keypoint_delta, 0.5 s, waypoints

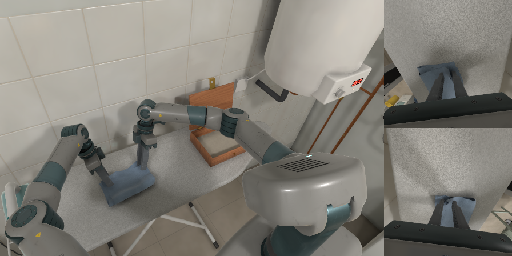R -144 920 698, -9 95 -31, 55 -21 -81, 26. L -266 921 610, 32 95 -6, -46 21 86, 26. Base. Camera 1827, 6 70 71, 100 -8 0

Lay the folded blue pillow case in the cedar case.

R485495524501500502500500501 L485496524499501501499501501 B500500500
